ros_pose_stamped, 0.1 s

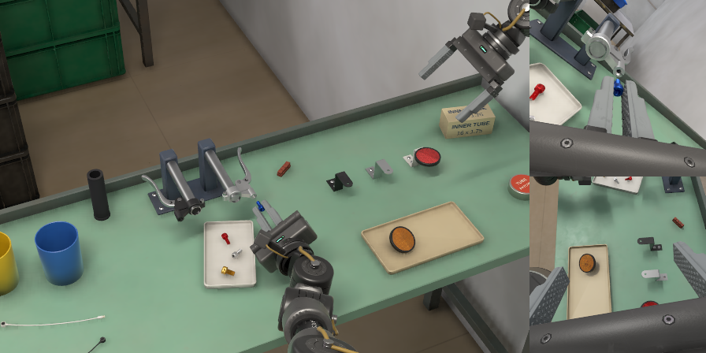R 410 -473 294, 56 48 -68, 75 -64 17, 110. L 681 -238 109, 70 -71 -6, -60 -64 49, 11. Camera 252 867 1305, 26 -68 -68, -93 -36 0
right_pose: {position: {x: 0.4101, y: -0.4734, z: 0.2945}, orientation: {x: -0.817, y: -0.413, z: -0.390, w: 0.096}}
right_gripper: {position: 0.1100}
left_pose: {position: {x: 0.6809, y: -0.2376, z: 0.1089}, orientation: {x: 0.722, y: -0.101, z: 0.544, w: 0.415}}
left_gripper: {position: 0.0105}

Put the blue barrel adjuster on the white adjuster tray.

right_pose: {position: {x: 0.4100, y: -0.4734, z: 0.2942}, orientation: {x: -0.817, y: -0.413, z: -0.390, w: 0.096}}
left_pose: {position: {x: 0.6838, y: -0.2297, z: 0.0989}, orientation: {x: 0.751, y: -0.144, z: 0.537, w: 0.357}}
left_gripper: {position: 0.0000}
